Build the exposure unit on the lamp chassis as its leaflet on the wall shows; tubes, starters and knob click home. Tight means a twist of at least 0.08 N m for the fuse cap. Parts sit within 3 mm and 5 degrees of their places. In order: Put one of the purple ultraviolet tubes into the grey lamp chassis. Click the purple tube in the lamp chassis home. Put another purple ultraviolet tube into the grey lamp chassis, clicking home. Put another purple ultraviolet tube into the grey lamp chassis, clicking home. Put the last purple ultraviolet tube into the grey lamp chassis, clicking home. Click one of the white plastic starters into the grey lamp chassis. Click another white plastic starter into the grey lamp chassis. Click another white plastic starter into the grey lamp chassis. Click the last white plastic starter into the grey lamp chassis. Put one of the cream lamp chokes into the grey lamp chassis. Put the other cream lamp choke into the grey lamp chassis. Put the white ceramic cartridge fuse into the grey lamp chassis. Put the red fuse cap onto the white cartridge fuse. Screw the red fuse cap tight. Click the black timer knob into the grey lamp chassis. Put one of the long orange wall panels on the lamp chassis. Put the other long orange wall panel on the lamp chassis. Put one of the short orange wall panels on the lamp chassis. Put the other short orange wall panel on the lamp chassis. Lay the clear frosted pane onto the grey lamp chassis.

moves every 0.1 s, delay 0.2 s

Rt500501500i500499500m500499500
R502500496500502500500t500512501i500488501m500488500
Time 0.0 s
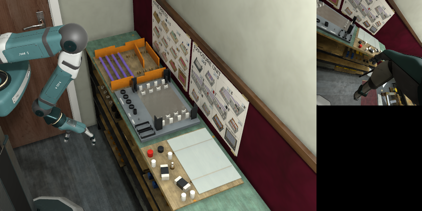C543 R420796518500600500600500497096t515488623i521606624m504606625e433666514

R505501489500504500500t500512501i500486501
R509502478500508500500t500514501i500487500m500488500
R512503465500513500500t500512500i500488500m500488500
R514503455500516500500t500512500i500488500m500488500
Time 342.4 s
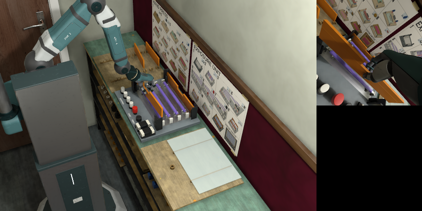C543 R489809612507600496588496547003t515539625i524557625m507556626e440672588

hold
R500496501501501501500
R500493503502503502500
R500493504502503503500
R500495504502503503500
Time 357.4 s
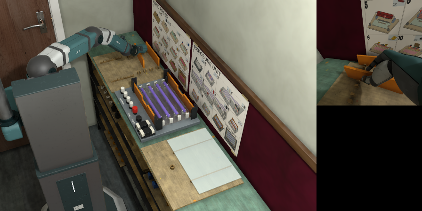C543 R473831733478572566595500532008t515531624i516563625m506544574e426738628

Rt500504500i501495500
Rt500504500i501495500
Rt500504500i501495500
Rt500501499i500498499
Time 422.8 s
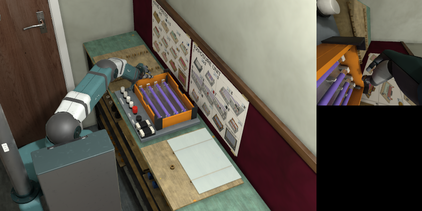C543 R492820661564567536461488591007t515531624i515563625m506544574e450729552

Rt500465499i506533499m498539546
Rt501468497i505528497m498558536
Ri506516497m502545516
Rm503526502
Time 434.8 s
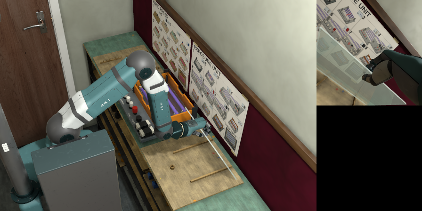C543 R555797530549585520578447534000t516533624i524548624m507548625e489682499

hold
hold
hold
hold
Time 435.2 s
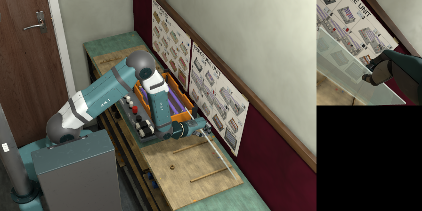C543 R555797530549585520577447534000t516533624i524548624m505548625e489682498

hold
R500499499
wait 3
R500494500
R500487500
R499477500501500499500
R499468501502500498500t500513496i497492497
R500460503502500496500
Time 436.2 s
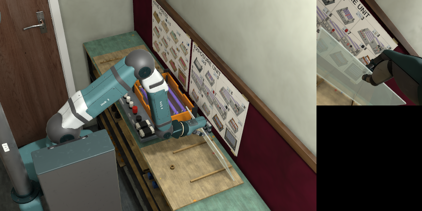C543 R555795530549585520577447534000t516533624i524548625m505548625e488680498

R501456504503500495500
R500457503503500495500
R499462503503500495500
R499471503502500496500
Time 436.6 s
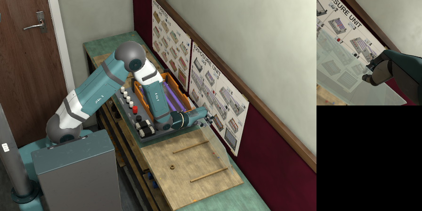C543 R555780532553582522575442533000t515533624i524548625m505548625e480670495

R500481502502500498500
R500491501501500499500
hold
hold
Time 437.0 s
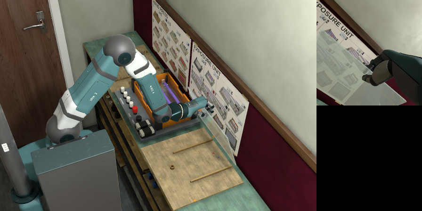C543 R555767533557578525572438531001t515532624i524548625m505548625e473663493

hold
hold
B502500500
B508500500
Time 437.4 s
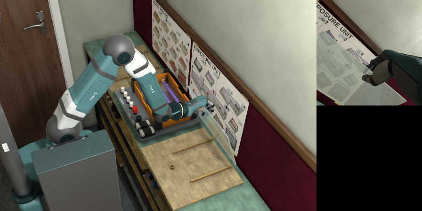C543 R555767533557578525572437531001t515532624i524548625m505548625e473663493

R499498500500500499500i497491496 B518500500
B529500500
R499499502 B539500501
B546500501
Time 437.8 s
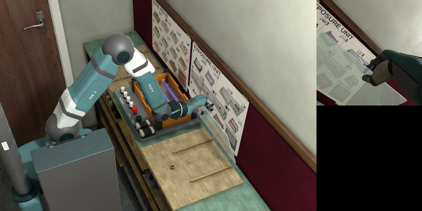C543 R554766535557578526572437531001t515532624i524548625m505548625e471663496

B553500501
R499499500 B560500500
B565500501
B568500501
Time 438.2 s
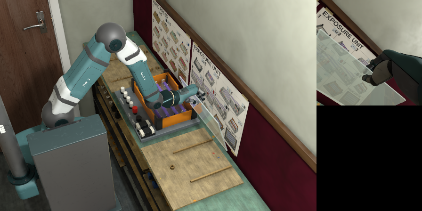C543 R546767553557578526571437531001t515532624i524548625m505548625e464663513

B570500501
B571500501
B569500501
B567500501
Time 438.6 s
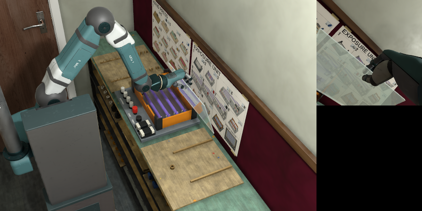C543 R534767579557578526571437531001t515532624i524548625m505548625e452663539

B563500500
B558500500
B550500500
B543500501
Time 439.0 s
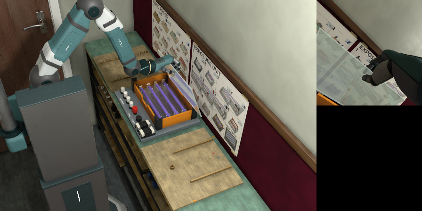C543 R522767606557578526571437531001t515532624i523548625m505548625e440663565

B534500501
B525500501
B515500500
hold
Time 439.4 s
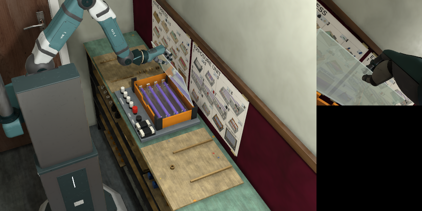C543 R514767623557578526571437531001t515532624i523548625m505548625e432663582

hold
Rt502514496i497490496m501491495
hold
Ri496490495m499493496
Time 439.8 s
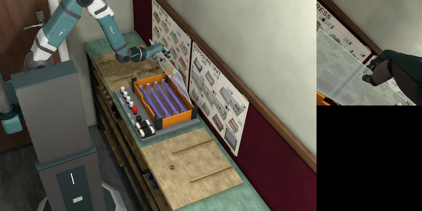C543 R512767626557578526571437531001t515532624i523548625m505548625e430663586

Rm498496497
hold
Ri498494497m499493496
hold
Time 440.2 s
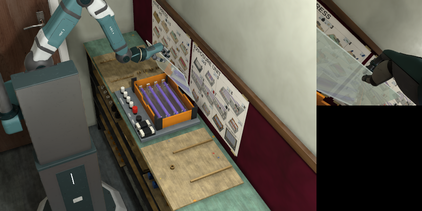C543 R512767626557578526571437531001t514531624i522546624m507548625e430663585

hold
Rt504516495m498493496
hold
hold
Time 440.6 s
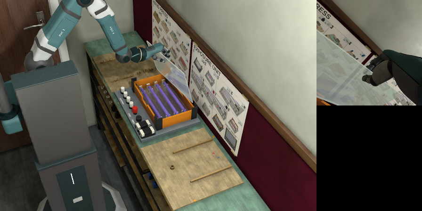C543 R513767626557578526571437531001t514531624i522547624m508548625e430663585

hold
hold
hold
R504499500501501500500
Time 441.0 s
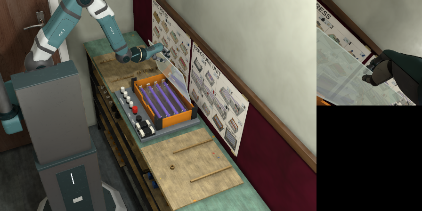C543 R512767626557578526571437531001t515532624i522547624m507548625e430663585

R508499500t503515495m498492495
R511500499502502500500
R512500499503502501500
R510501499
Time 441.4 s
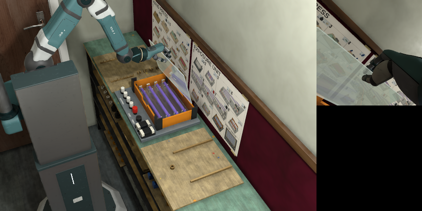C543 R514767626557578526572437531001t515532624i522547624m506548625e431664586

R507501499501501500500
R503500500
R501499500
hold
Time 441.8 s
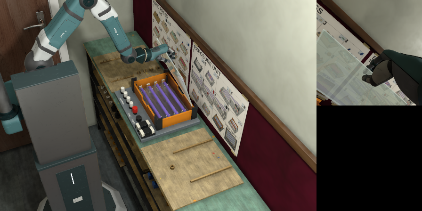C543 R519768626557578527573437527001t515531624i522548624m505547624e433665586

hold
hold
hold
R499498500
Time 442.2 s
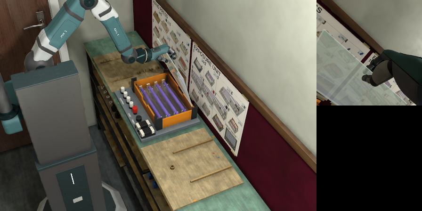C543 R519768626557578527573437527001t515531624i522548624m505547624e434666586

hold
hold
hold
R499498503499499499500
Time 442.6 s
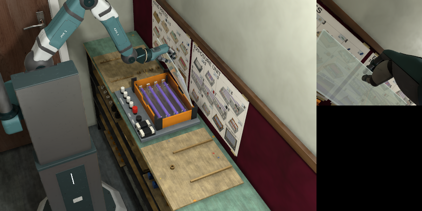C543 R519768626557578527573437527001t515531624i522548624m505547624e434666586

R499498506498498499500
R500498508496497498500
R500499509496497498500
R500500507497498498500
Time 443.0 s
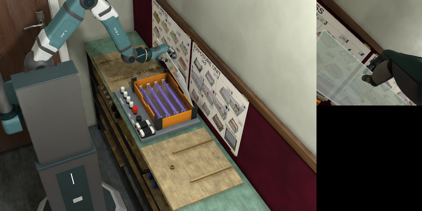C543 R519768627557578526572437529001t515531624i522548624m505547624e433666586

R500501505498498499500
R499500503499499499500
R499499501
Rt501515495
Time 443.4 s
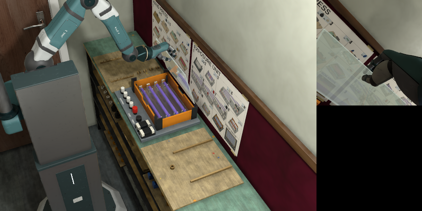C543 R519768630558578524570437535001t515531624i522548624m505547624e434666587

hold
hold
R501500499501500500500
R502502498502501501500
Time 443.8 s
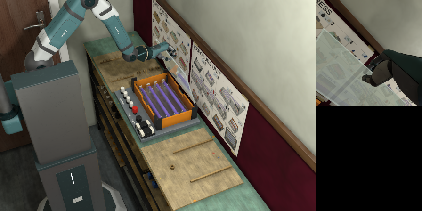C543 R519768631558578524569437535001t515531624i522547624m505547624e434666588

R503504497503501501500
R504505497503502501500
R503505498
R501506498
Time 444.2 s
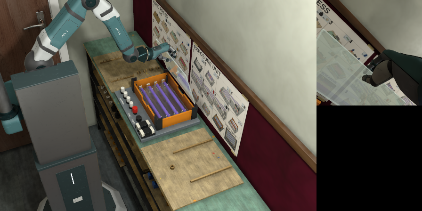C543 R520769630557578525571437533001t515531624i522547624m505547624e435667588

R501504498
R501502498
R502502497
R502503498501501500500
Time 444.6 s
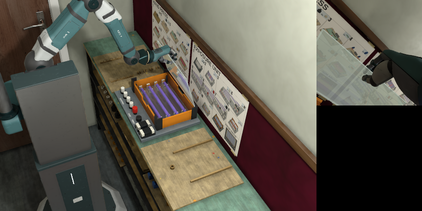C543 R521772630557578526571437531001t515531624i522547624m505547624e437670588

R502505499
R501507500499500499500
R500507502497499498500
R499506504497498498500
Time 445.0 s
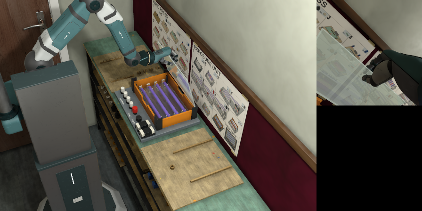C543 R522774629557578526572437530001t515531624i522547624m505547624e438671588

R499505503497499498500
R499504502498499499500
hold
hold
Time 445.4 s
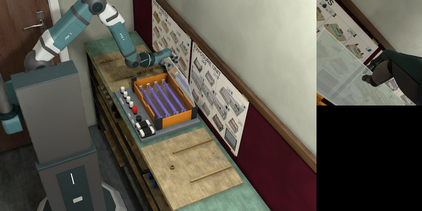C543 R522777630558578524570437534001t515531624i522547624m505547624e440674590

hold
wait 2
R496501499
R492503497501500499500
R487505495
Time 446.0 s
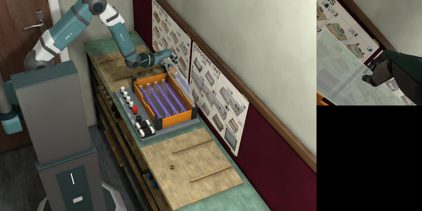C543 R522778630558578524570437535001t515531624i522547624m505547624e440674590

R482508493502500498500
R479511491503500496500
R477514490504500494500
R478516490504500493500
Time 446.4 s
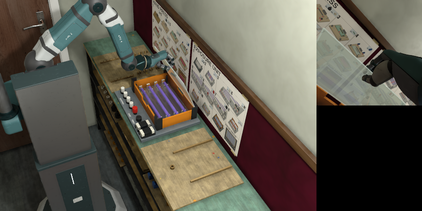C543 R517780628559577525569436533001t515532624i522547624m505547624e441674590

R478517491504500492500
R480519491503500492500
R481520492503500493500
R482521492503500494500
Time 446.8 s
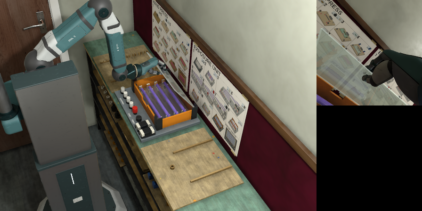C543 R507786624566569529562428529000t515531624i522547624m505547624e446682593

R484523493503500495500
R485524493502500496500
R487524494501500497500
R489523495
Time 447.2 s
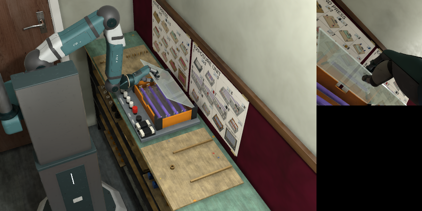C543 R500794621572561532555421526000t515531624i522546624m505546623e452696596

R491521496500500499500
R494517497t501517495i499495498m500496498
R496511498
R498505499
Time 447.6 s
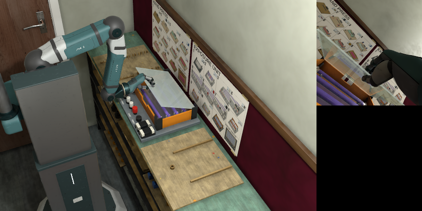C543 R495803619574559532553419525000t515530624i522545624m505545623e456708597

hold
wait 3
R501501499
R501503499t500513497i499496498m500498499
R502502500t500504499i500499499m500499499
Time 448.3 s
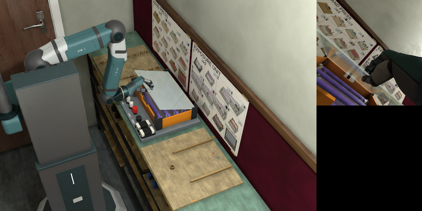C543 R493806618574558532553419525000t515530624i522545624m505545623e457712598

R502499500t500499500i500501500m500501500
R502501500t500497499i500504500m500504500
R501505500t500496500i501506501m500506501
R500511499t500495500i501517502m500515502
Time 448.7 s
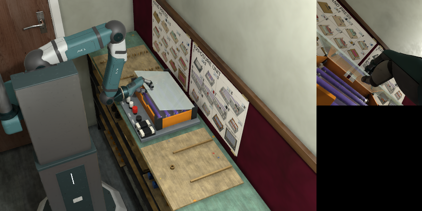C543 R494807618574558532553419525003t515528625i522546623m505545622e457712597

R499515499m501514502
R498517499m501511502
R498517499t500502499i500504500
R499516499
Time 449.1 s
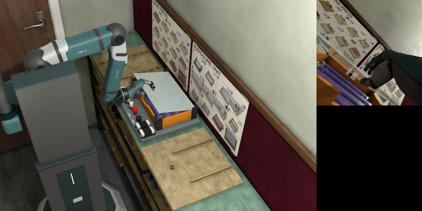C543 R494811618574559532553419525024t515520625i523560625m505559624e458716598

R499513499t500504500i501501500m500501500
R499511500t500504500
R500510500t500505500
R501509500t500505500
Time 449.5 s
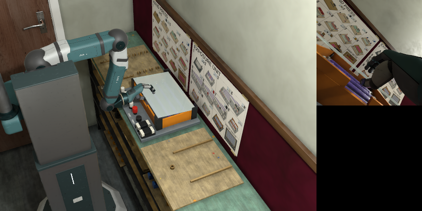C543 R493818617575559532553419525029t515520624i523564625m506564625e458723598

R501508500t500505500
R501505500t500505500
R500503500
hold
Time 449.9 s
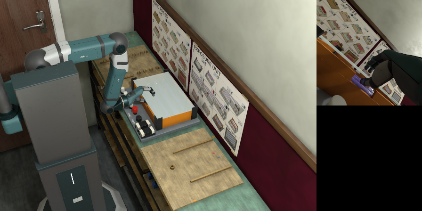C543 R493822617574559532553419525027t515522625i524564625m506564625e459727598

Rt500504499
hold
R501500500
Rt500502500
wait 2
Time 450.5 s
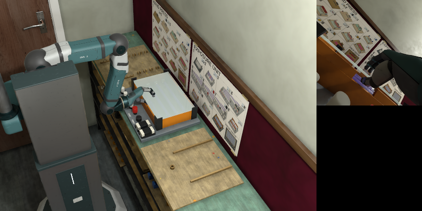C543 R493823617574559532553419525025t515525624i524564625m506564625e458728598

R499499499t500502500
R497499499500500501500
R494500498
R491500496499500502500
R488498494499500503500t500501499
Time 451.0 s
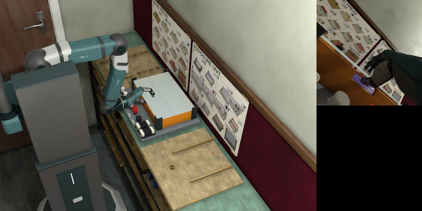C543 R492823617574559532553419525025t515525624i524564625m506564625e459728598

R487496494499500504500
R486493494497500506500
R486489494496500508500t500503500m500499500
R490485495495500512500t501507499i499498499m500498499
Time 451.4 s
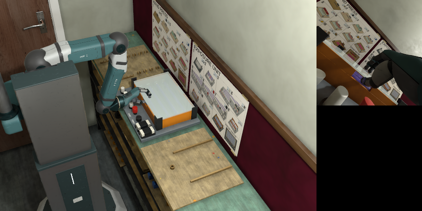C543 R487822615571563531557422527025t515524624i524564625m506564625e458727598

R494481497494500514500t501509499i499496499m500496499
R498478499493500516500t500505499i499498499m500499499
R500476500492500517500t499495501i500506501m500506501
R503473502492500517500t499489501i501511501m500510501
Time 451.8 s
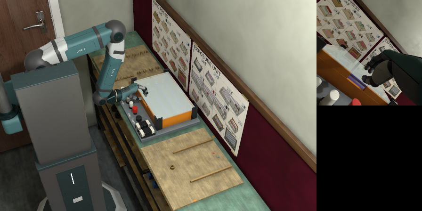C543 R483816613559577525570436532015t516532623i523561624m506562624e457711597

R505472503492500517500i501509501
R507472503493500517500t500488501i500511500m500511500
R508472503493500517500t500495500i500504500m500505500
R508473503493500517500t500489500i500510500m500511500
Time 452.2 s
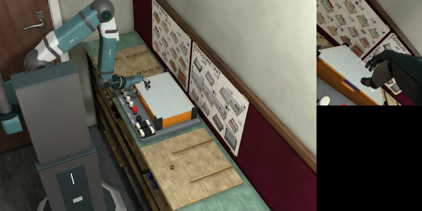C543 R484805613538591516583459538034t515522624i524572625m506571625e447684593

R507475503493500516500t500496500i500504500m500504500
R505481503495500512500t500492500i500508500m500508500
R503487502496500508500
R502494501
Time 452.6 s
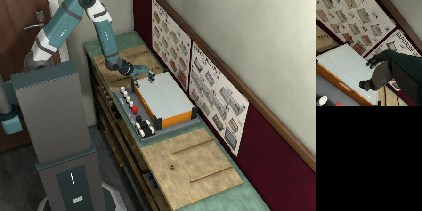C543 R486795614517598507589482541053t515513624i524580625m506581625e432665586

hold
hold
R500500500500500500500
hold
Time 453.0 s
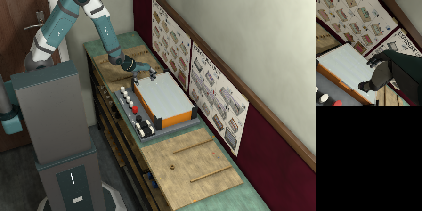C543 R486792614512599504590488541061t515509624i524585625m506585625e428661584

hold
hold
hold
hold
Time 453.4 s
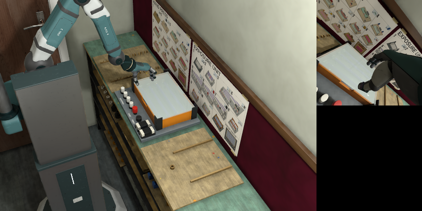C543 R486792614512599504590488541062t515509624i524585625m506585625e428661584

hold
hold
hold
hold
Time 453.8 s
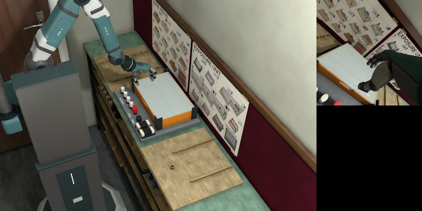C543 R486792614512599504590488541062t515509624i524585625m506585625e428661584

done
